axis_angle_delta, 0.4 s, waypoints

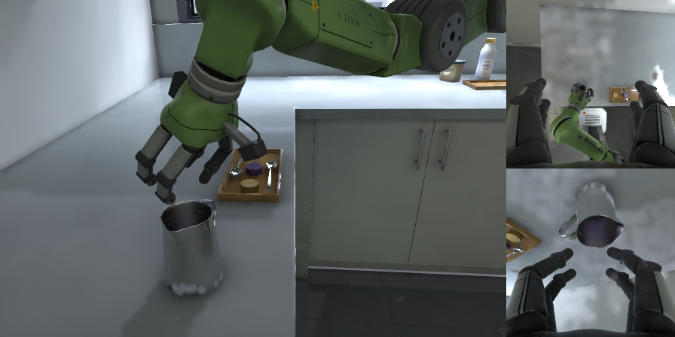R 610 126 1007, 43 -25 -86, 50 87 0, 49, tips 18 -33 147, 18 32 147, -18 32 147, -18 -32 147. L 646 111 1385, 33 -5 -94, -1 -100 5, 126, tips 18 74 147, 18 -74 147, -18 -74 147, -18 74 147. Camera 457 552 1221, 11 -90 -42, -99 -10 -3

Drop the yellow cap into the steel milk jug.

right position: -3.5 -15.7 -1.6; rotation: 0.01 0.02 -1.00 12.2; gripper: 5.0; thumb: 0.0 0.0 0.0; index: 0.0 0.0 0.0; middle: 0.0 0.0 0.0; ring: 0.0 0.0 0.0
left position: -0.1 -0.2 0.0; rotation: 0.97 -0.23 0.02 0.1
